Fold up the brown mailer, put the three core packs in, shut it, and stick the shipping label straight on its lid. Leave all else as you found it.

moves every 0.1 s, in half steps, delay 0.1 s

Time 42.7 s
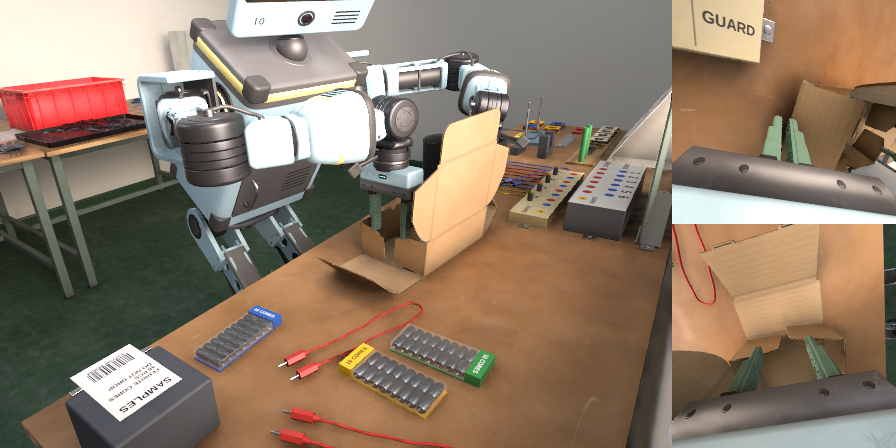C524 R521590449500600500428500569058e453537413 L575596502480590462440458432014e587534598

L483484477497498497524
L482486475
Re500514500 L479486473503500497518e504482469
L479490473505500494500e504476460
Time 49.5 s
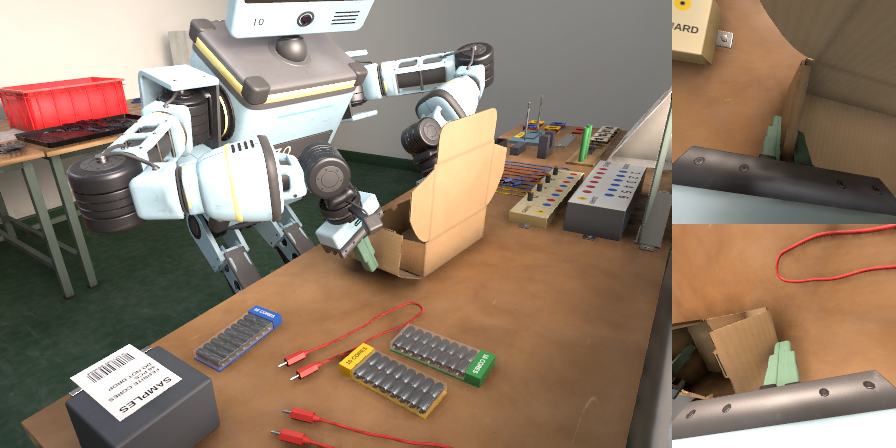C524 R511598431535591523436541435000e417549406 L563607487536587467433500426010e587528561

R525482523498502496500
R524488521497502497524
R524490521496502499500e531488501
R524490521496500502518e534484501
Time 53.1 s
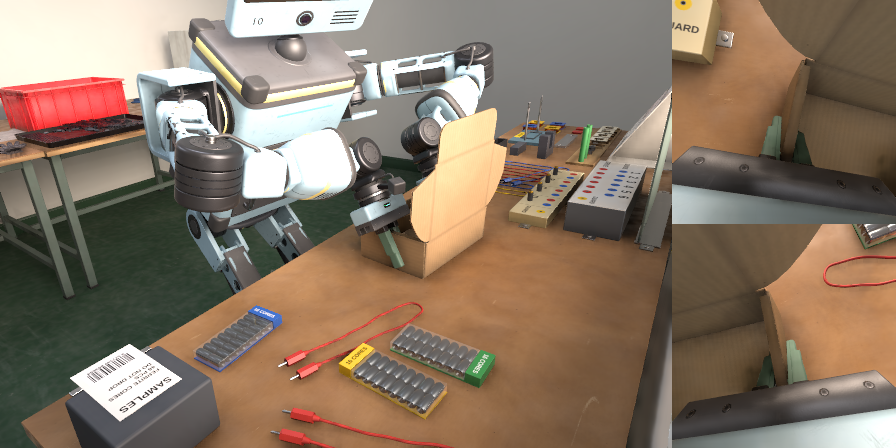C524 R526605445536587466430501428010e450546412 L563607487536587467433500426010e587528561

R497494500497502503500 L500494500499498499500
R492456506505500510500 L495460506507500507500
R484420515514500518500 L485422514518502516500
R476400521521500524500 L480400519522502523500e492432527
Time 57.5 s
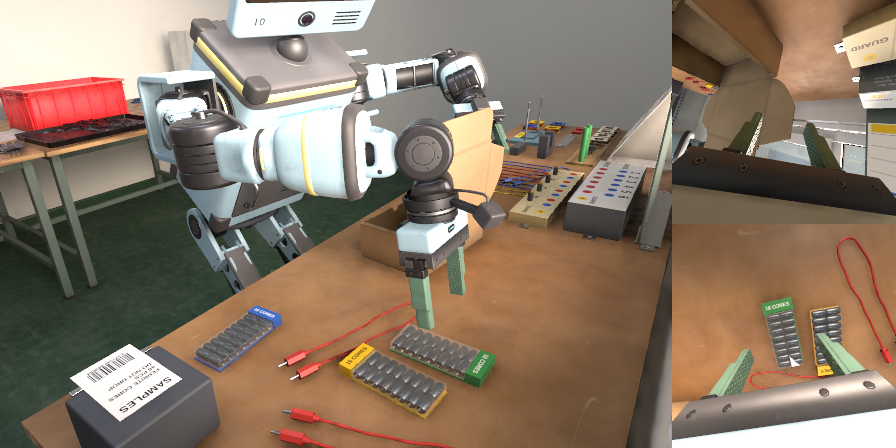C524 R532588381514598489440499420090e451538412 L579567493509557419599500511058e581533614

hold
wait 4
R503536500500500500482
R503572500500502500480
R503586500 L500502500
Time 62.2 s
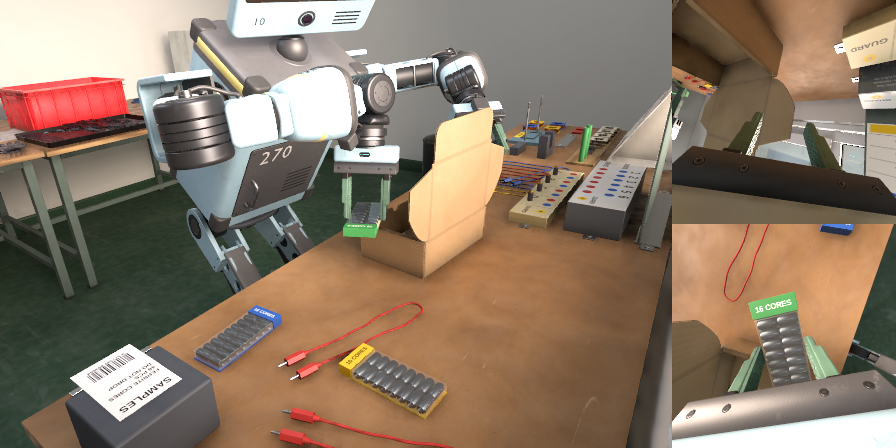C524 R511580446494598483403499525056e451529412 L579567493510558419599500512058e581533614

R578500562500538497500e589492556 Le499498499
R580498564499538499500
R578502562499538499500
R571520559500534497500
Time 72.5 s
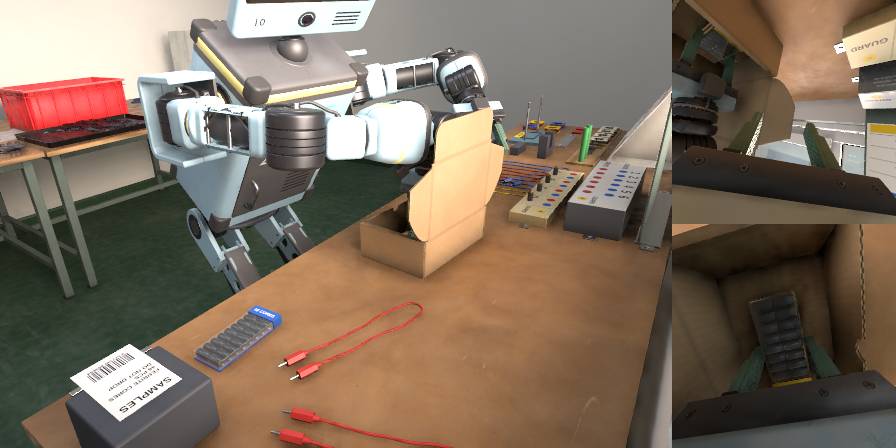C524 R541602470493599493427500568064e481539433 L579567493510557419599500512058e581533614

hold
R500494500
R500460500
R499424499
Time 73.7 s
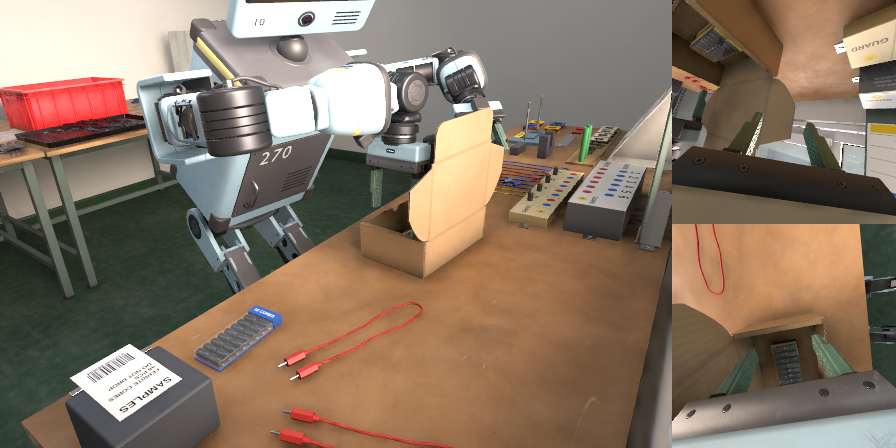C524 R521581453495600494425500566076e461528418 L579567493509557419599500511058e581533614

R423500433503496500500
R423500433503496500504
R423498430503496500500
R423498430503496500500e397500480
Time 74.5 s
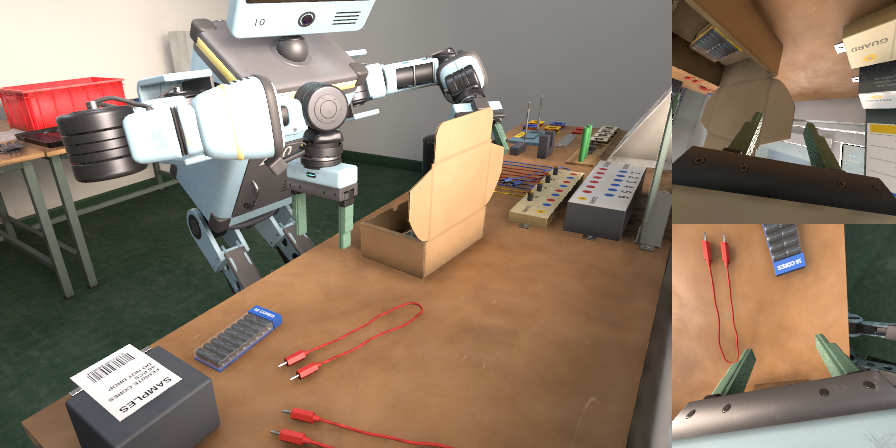C524 R488581423497600497420499560084e418532405 L579567493509557419599500511058e581533614

R421502432501496499500
R423506433503496500500
R426516433503496500500
R429526436501496499503
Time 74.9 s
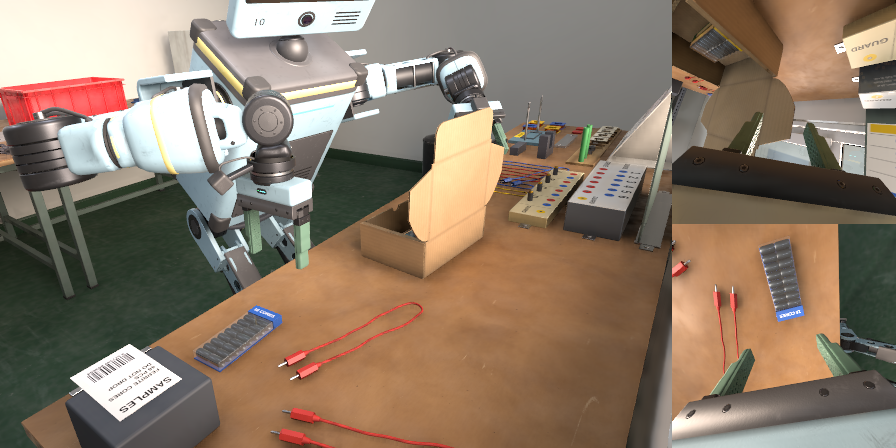C524 R471581408498600499418499557087e397535408 L579567493509557419599500511058e581533614

R435532441501496499500e433508523
R444532452503498500500
R467520471
R490508491500500500500
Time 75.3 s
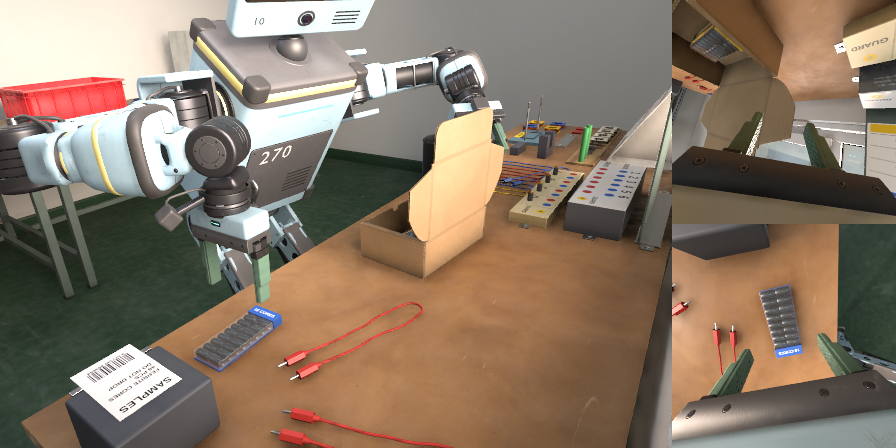C524 R457588397499600500417499556090e384537413 L579567493509557419599500511058e581532614

hold
hold
hold
hold
R500538497500500500490
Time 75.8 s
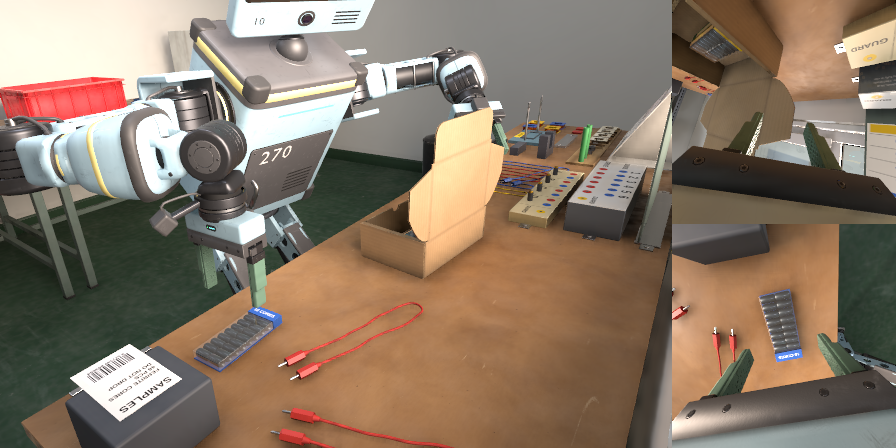C524 R457588396500600500417500556090e383537413 L579567493510557419599500512058e581532614

R500574494500500500480
R498586496
R500576497500500500493
R500548500
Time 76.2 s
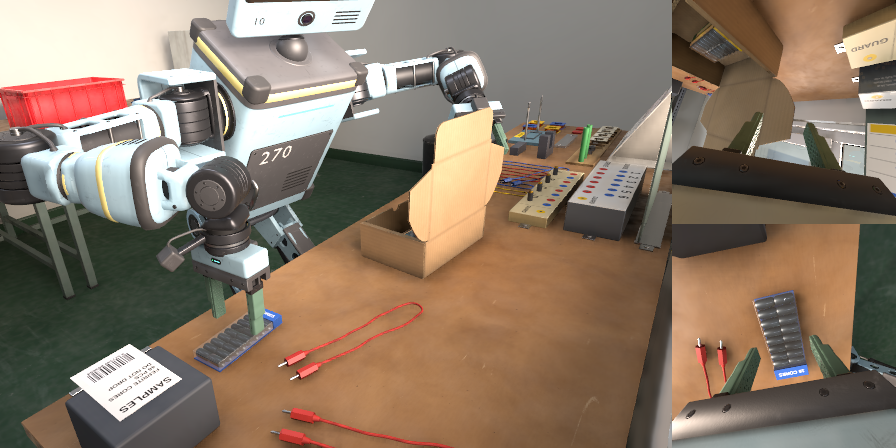C524 R457602395499600500417499556066e383540413 L579567493510557419599500512058e581532614

R500520500
hold
hold
R500500500500500500487
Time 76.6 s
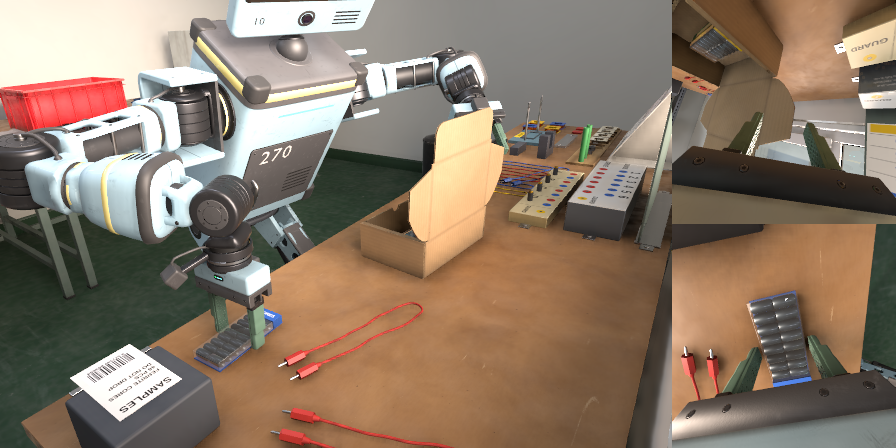C524 R457607395499600500417499556066e383542413 L579567493510557419599500512058e581532614

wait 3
R500500500500500500496
R500496500
R500488500
R500464500
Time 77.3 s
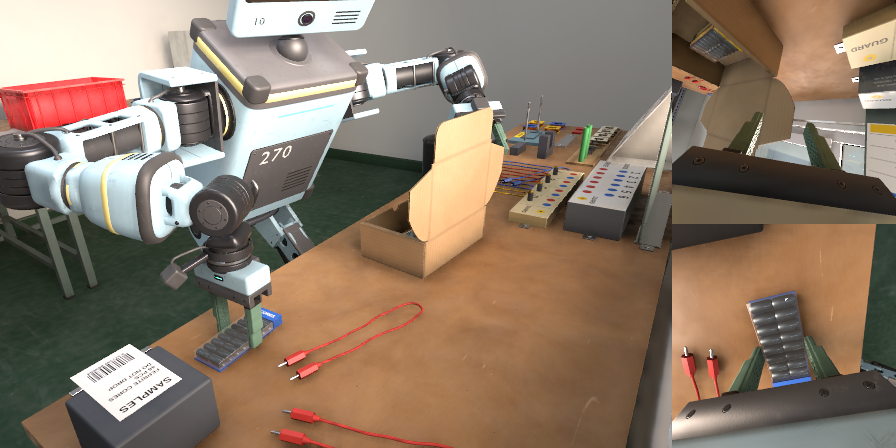C524 R457607395499600500417499556056e383542413 L579567493510557419599500512058e581532614

R500438500
R501422501
R501422499e501480499
R500452500e497482500
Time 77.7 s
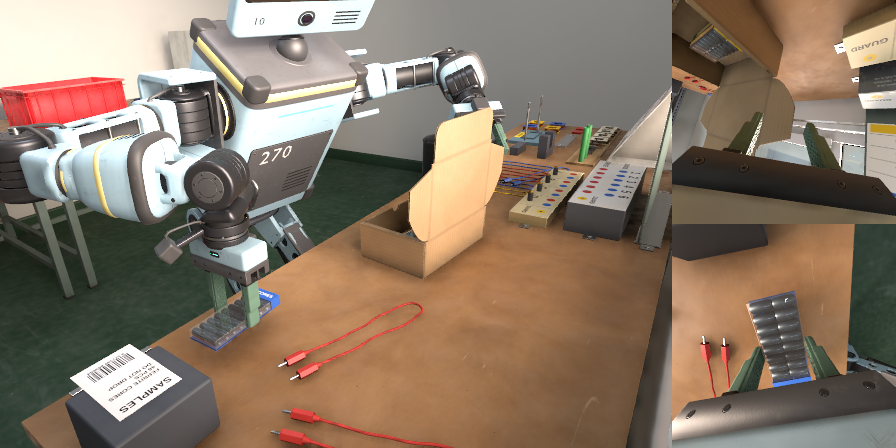C524 R457595395500600500417500556056e383540413 L579567493510557419599500512058e581532614

R500484500
hold
hold
R528478525499502499500
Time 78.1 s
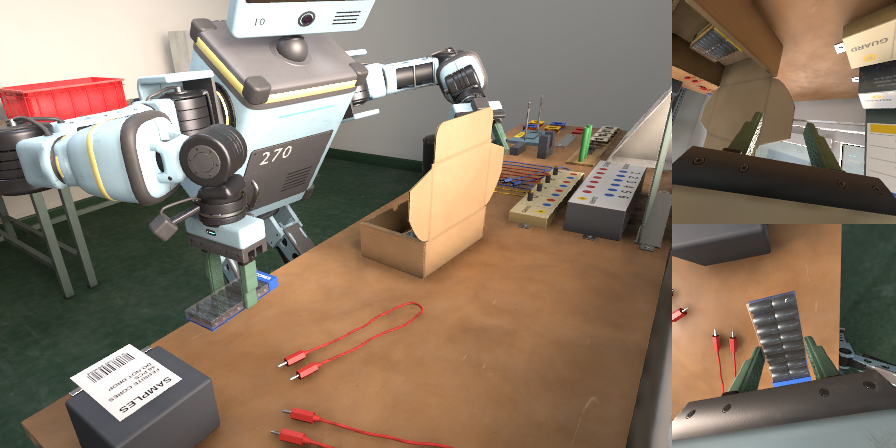C524 R457589395499600500417499556056e383537413 L579567493510557419599500512058e581532614

R559456551499504499500
R577452567500504500500
R579464571500504500500
R580480572500504500500e584482479
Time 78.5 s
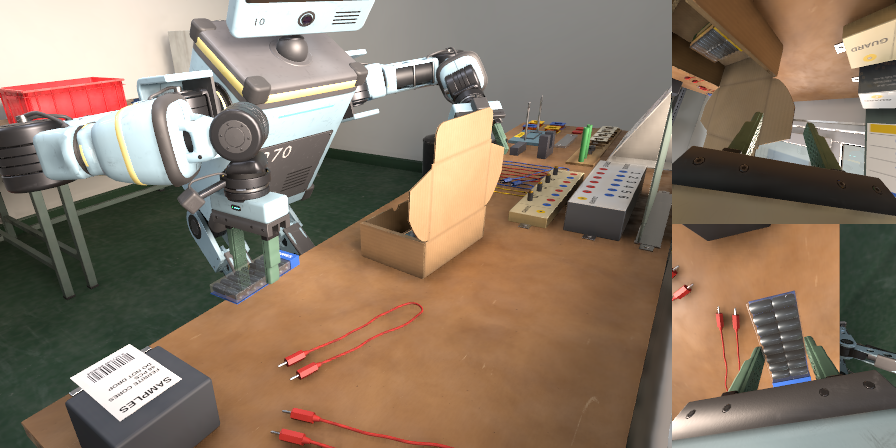C524 R467583404500600500418500557056e391535410 L579567493510557419599500512058e581532614

R582492574500504500500e588482483
R583498575500506500500e593490487
R585500576e599494492
R585500573499504499500e600488499
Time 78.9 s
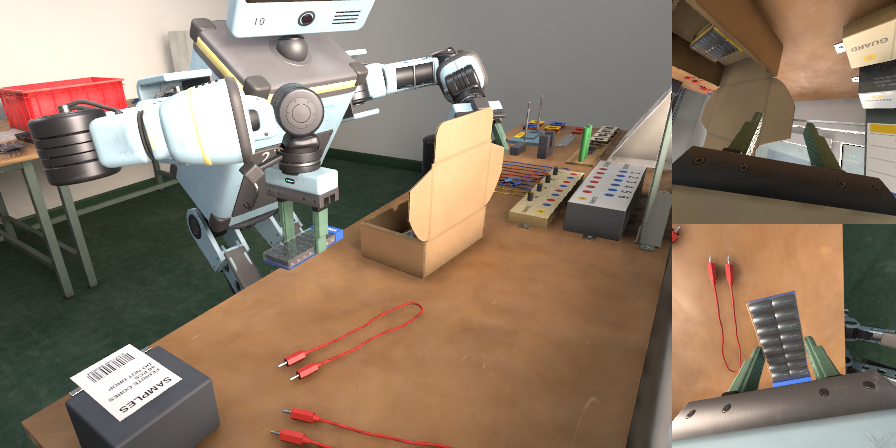C524 R483580418499600500420499560056e410532406 L579567493510557419599500512058e581532614

R585500573499506499500
R583498575
R583500575501504499500
R583500575501504499500
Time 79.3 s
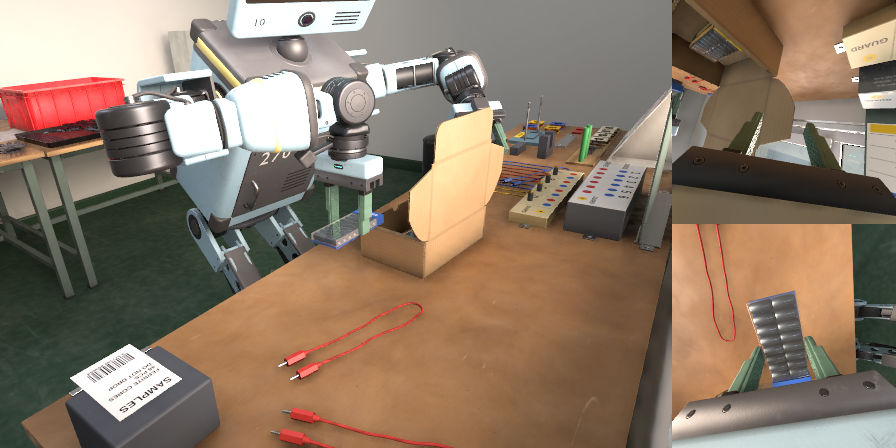C524 R501580434499600500422499563056e433531407 L579567493510557419599500512058e581533614

R583500575500504497500e600488536
R583498575499504499500
R582498574499506499500
R583500575
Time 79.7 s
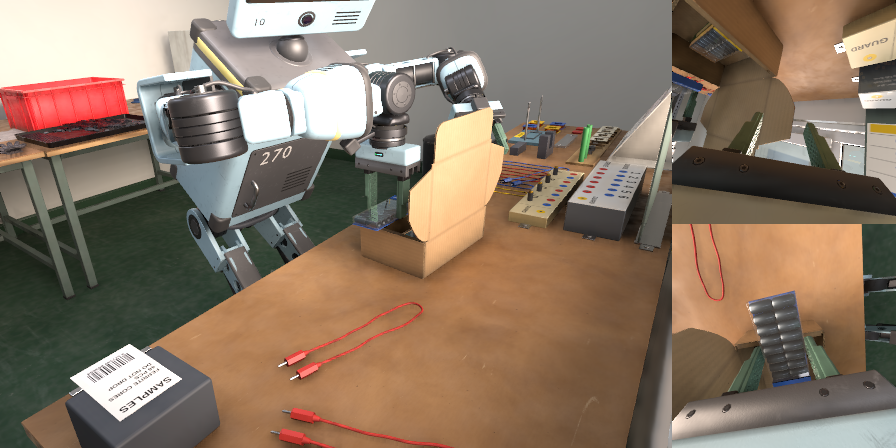C524 R521580453499600500425500566056e455529414 L579567493510557419599500512058e581532614

R580504572501504499500
R564530557
R543558539499502499500
R522578517
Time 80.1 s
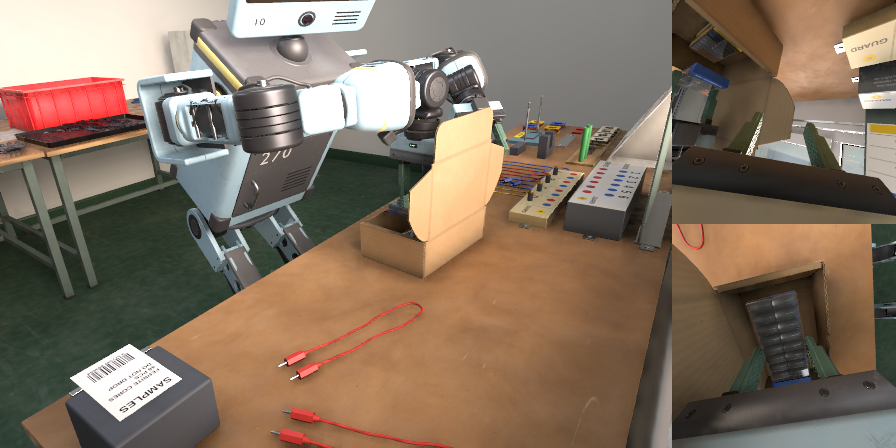C524 R538583468499600500427499568056e473530426 L579567493510557419599500512058e581532614

R507578504
R500552500
R500520500501500499512
R499504499
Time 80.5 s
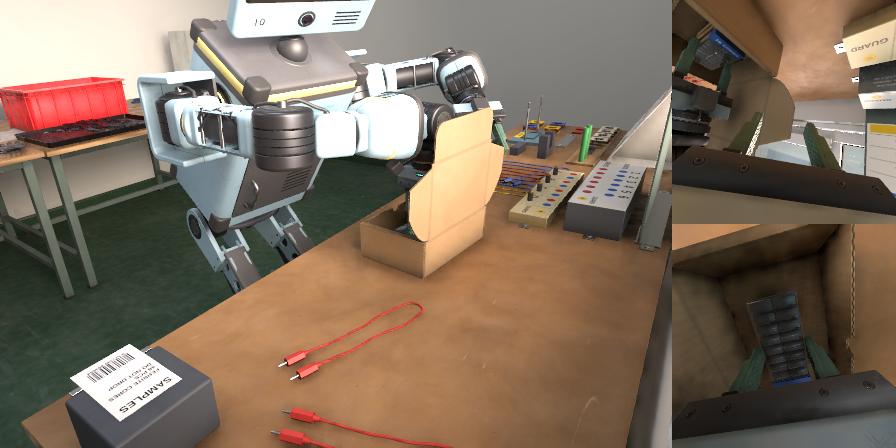C524 R541598470499600500427500568056e477538429 L579567493510558419599500512058e581532614

hold
hold
R500494500
R500462500
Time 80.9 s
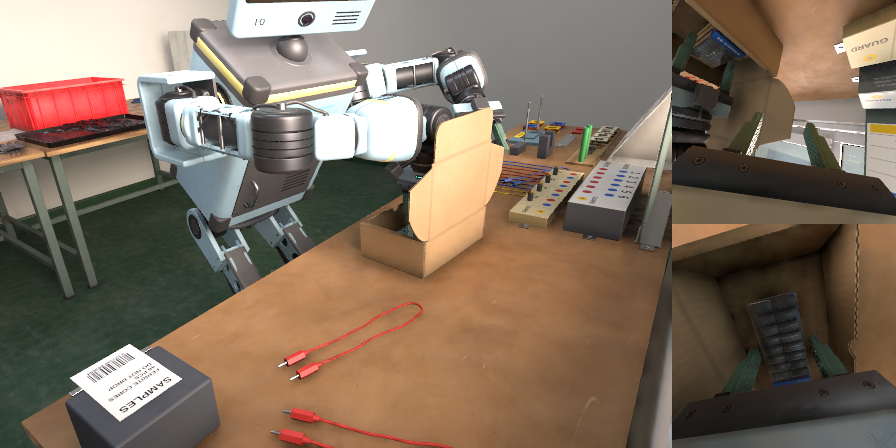C524 R541598470500600500427500569068e476539428 L579567493510557419599500512058e581532614

R499428499500502500500
R491418492503506494500e482454487
R483428482506512487500e459458468
R474452472507518480500e439478454
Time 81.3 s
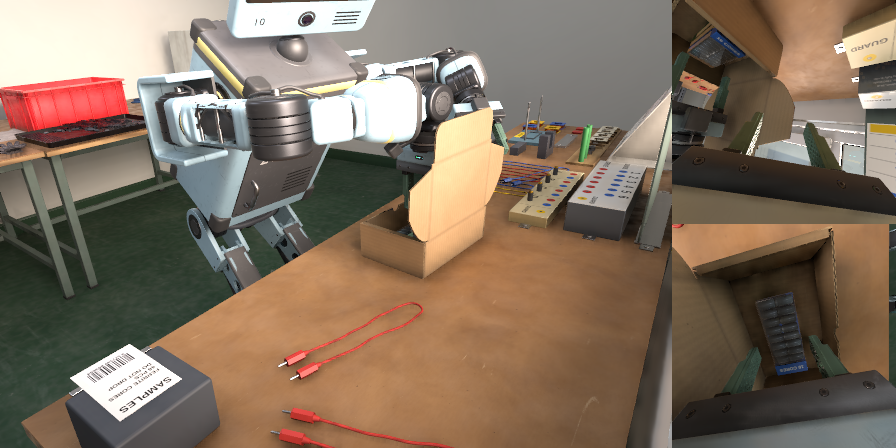C524 R540586469502600501428501570068e474532427 L579567493510557419599500512058e581532614

R470474468509520475497
R468486466510522474500
R468488463511522475500
R468484463511522475500
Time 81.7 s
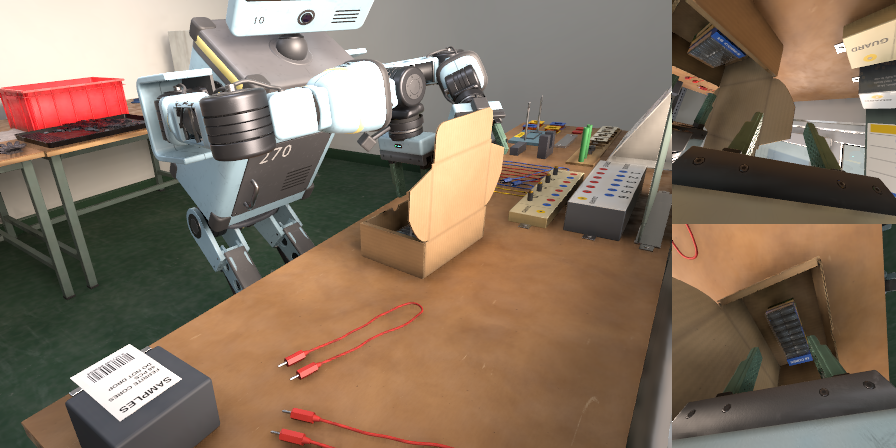C524 R534578463519598505440507580065e460530417 L579567493509557419599500511058e581532614

R468484463511522475500
R468484463510522474500
R468484463510522474497
R468484463511522472500
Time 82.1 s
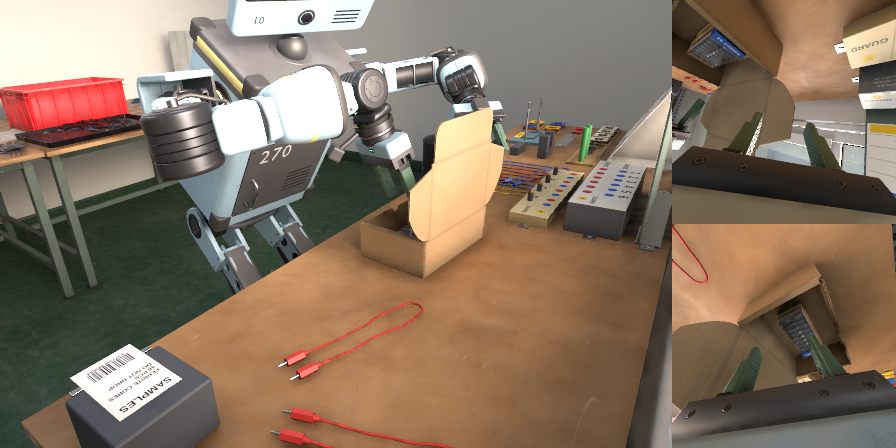C524 R528575456536593508454510588065e442533409 L579567493509557419599500511058e581532614

R471484463511522472500
R478484462510522474500
R485484460511522475500
R493484456511522475500
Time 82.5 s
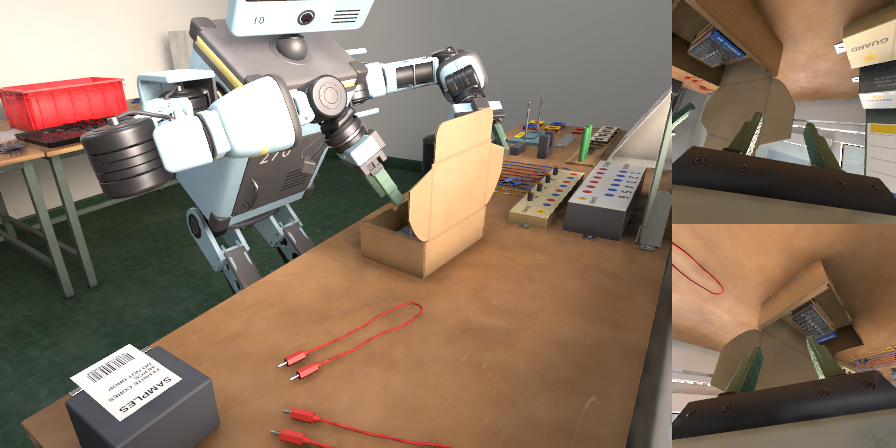C524 R521571446558581507474510596062e423537405 L579567493509557419599500511058e581532614

R498486455510524474497
R500486455510524474500
R503486455510522474500e451510504
R503488457509520475500
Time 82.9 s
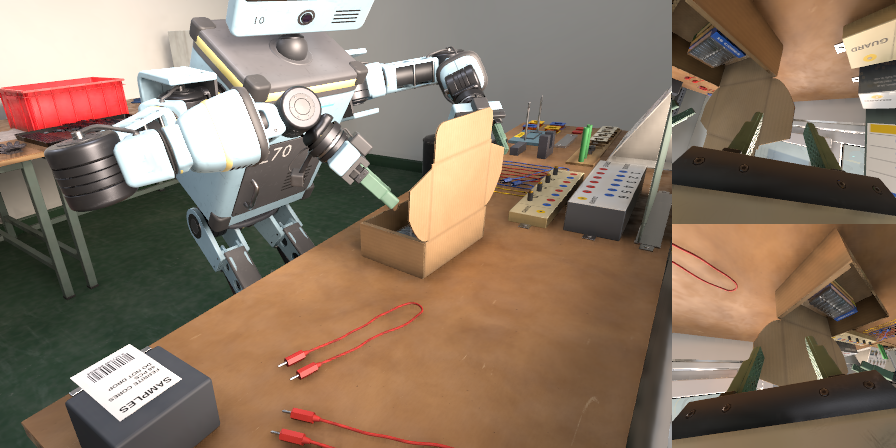C524 R520568437573569501493506600059e410542406 L579567493509557419599500511058e581532614

R502488464507518480500
R502492480505510488500
hold
hold
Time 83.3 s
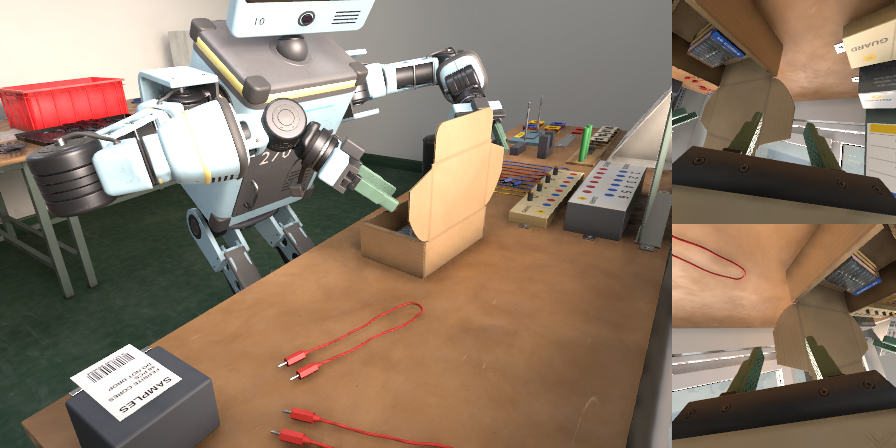C524 R520565429581558496505500600059e403543407 L579567493510557419599500512058e581532614

hold
hold
R528516498 L503516473
R554530497500500500497 L506530449
R555532498500502500500 L506532446500498500500
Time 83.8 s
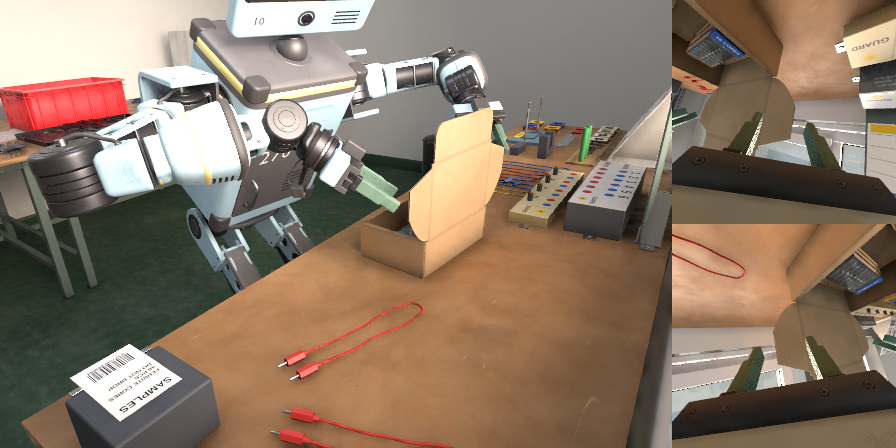C524 R522566429582558496505500600059e406544406 L579568491510557419599500511058e582532612

R540522504499504499500 L498520458500496500476
R519508520499506499500 L480508477500496500500
R509500535 L467502489500496500461
R505498539500504500500 L460500494
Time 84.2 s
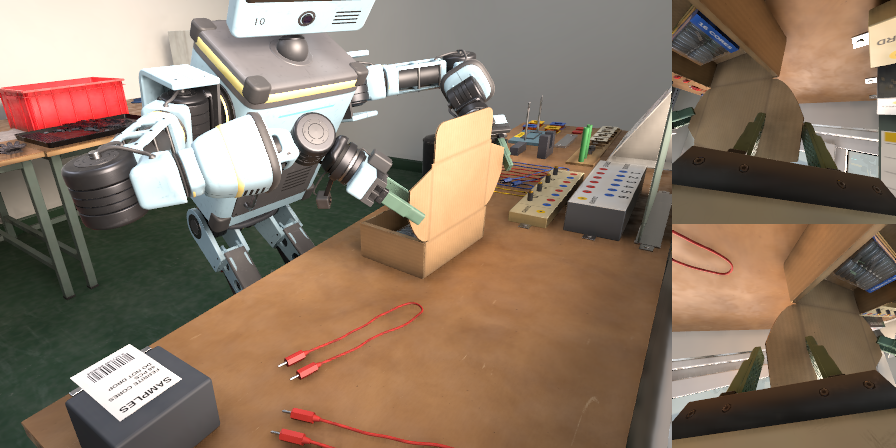C524 R531572431582558494508500600059e416548406 L578573482511558419599500514044e586533602

R505500537501500499461e521502500 L463500493
R503502524e511496499 L478500494500500500497e502496489
R502502513e510494501 Le500494494
Re503500500
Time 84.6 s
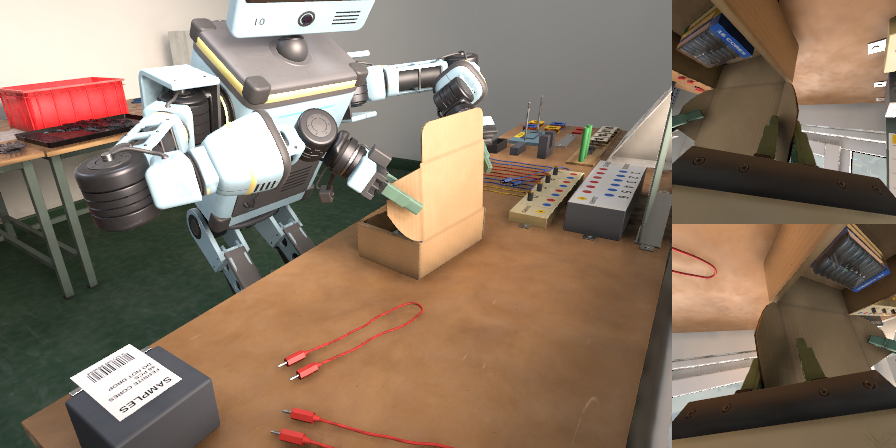C524 R532571437582557492509500600035e419549406 L572573481512558419599500515017e587534599

R501500501500500500489 L497500500500500500491
hold
L504500501500498500497
hold
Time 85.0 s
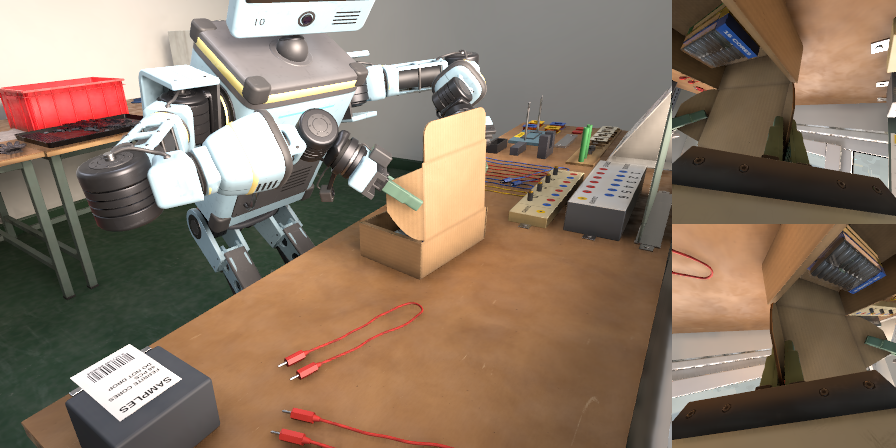C524 R532572438582557493509500600005e420549406 L571573480512558419599500514005e587533598

R499500499499502501531 L504500501499498501533
L504500501499498501500
R499498499500500500500 L501500501
hold
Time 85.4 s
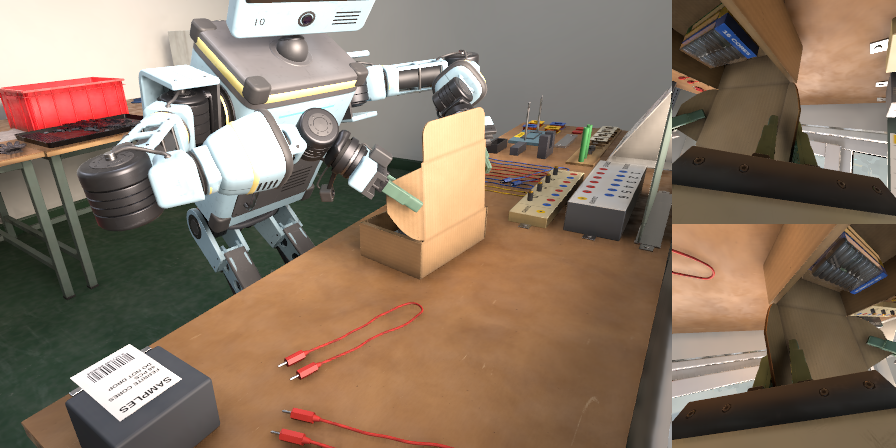C524 R532572438581558492509500600023e420549406 L571573480512558419599500515026e587533598

hold
hold
R500502500500498500508 L501500501500502500508
R497502489499484501500 L510502507501516499500
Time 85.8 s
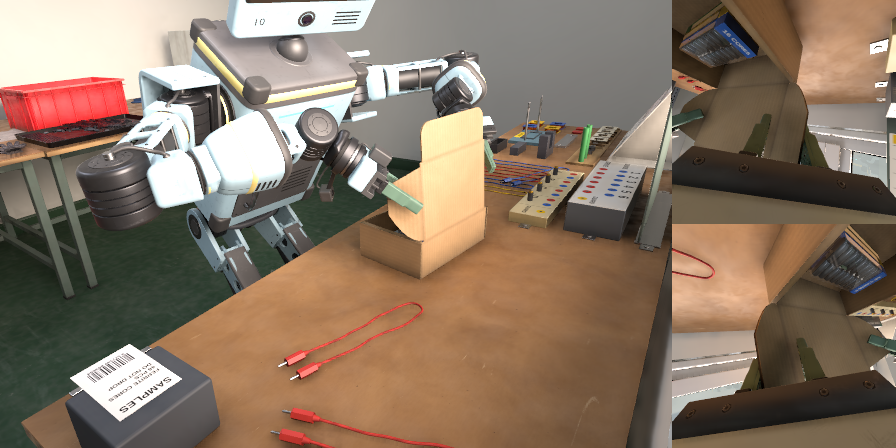C524 R532571438582557493509500600036e420549406 L571573481512557419599500515036e587533599

R488502478500472503496 L521500513500530500503
R476494476501470499500 L523492526497530500500
R464486481501472496500 L520484537497526500500
R457482482501474496500 L518482543497524500500
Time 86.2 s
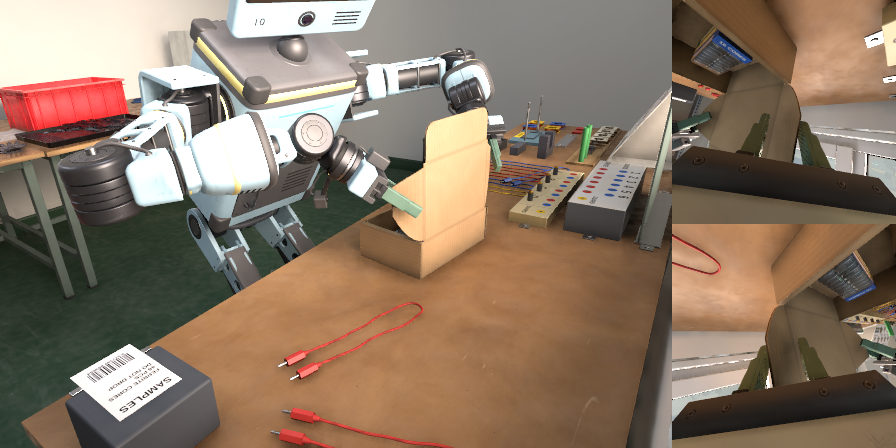C524 R529571434582557506493500600040e412546406 L575573484499557418600500499040e585532605

R458484475501474496500 L522484541494524500500
R461486468503474497500 L528484541494526500500
R466486466503476497500 L532486537496526502497
R491490462503476494500 L539490511494524500500
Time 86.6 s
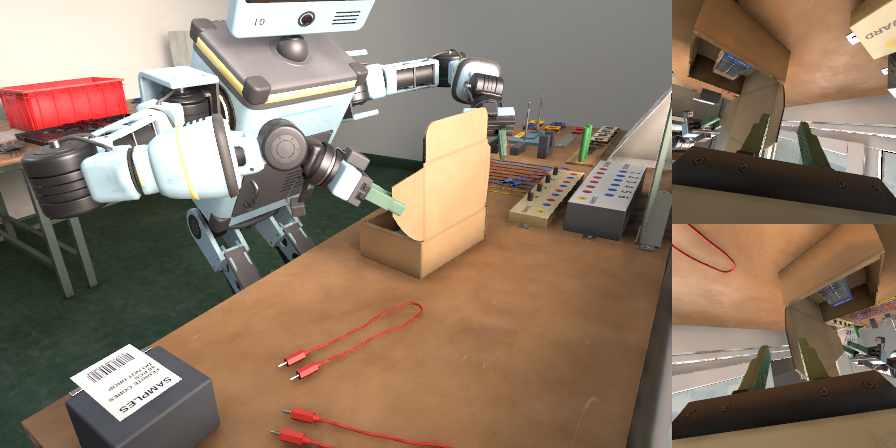C524 R520567428581555521475500597040e400544407 L580569493484554418598500481040e581534615

R522498455503478494500e531526496 L547496480494522500500
R541504451501480496500 L552502463496520502500
R540506453501482496500 L550504462496518502500
R524502470500488497500 L531502477497512500500
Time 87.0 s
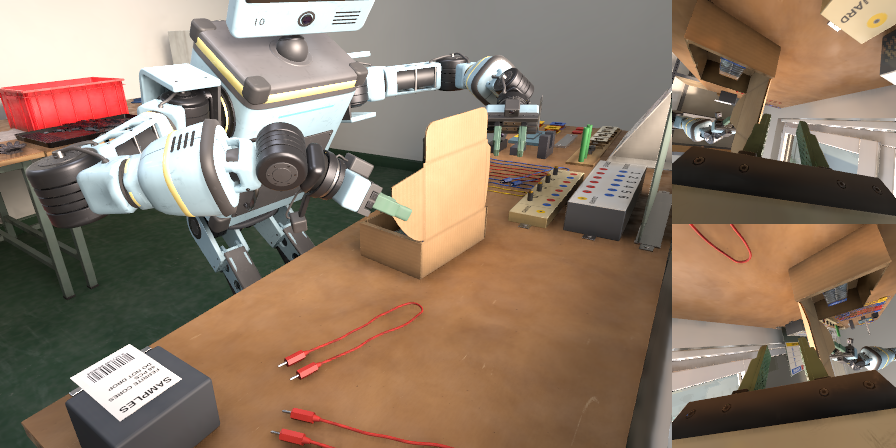C524 R523566419579551535460500592040e404548407 L590568491470551419594500465037e584537609

hold
R500498500500500500500 L500498500
hold
R503502503 L498502496500500500500
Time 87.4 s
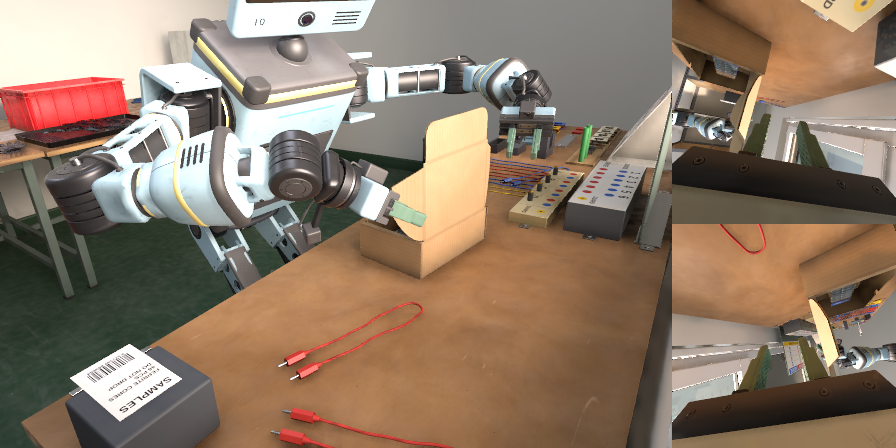C524 R526567415577550539455500589040e408550406 L594568488465550421592500460037e586538604

R515508519501498499500 L484508470499510501500
R526514540501496496503 L467514444496520502505
R518512549503488494500 L457512456495526503500
R500504551504478493507 L453504490493526505509
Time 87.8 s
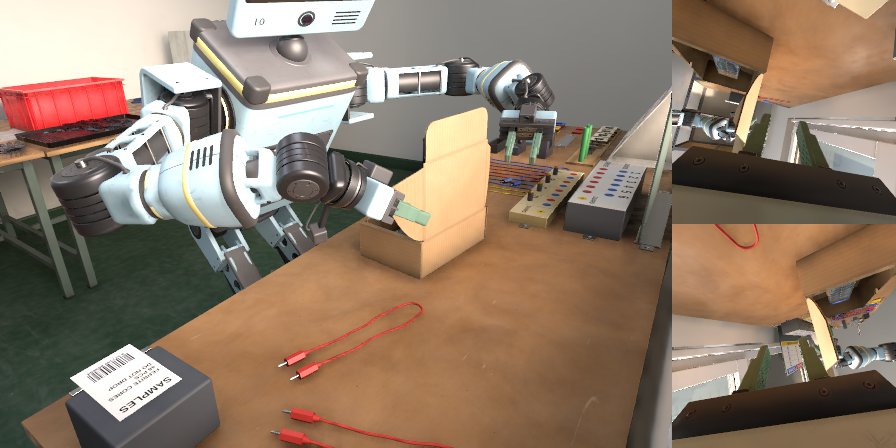C524 R529568419577549540454500589043e411551406 L590570482459549423589500453041e587539597

R493498550505470491500 L451500507492530503500
R497498548505466494512 L451500504493534505512
R511500545505470497500 L456500490496530504500
R522500544501480499504 L458500481499520501504
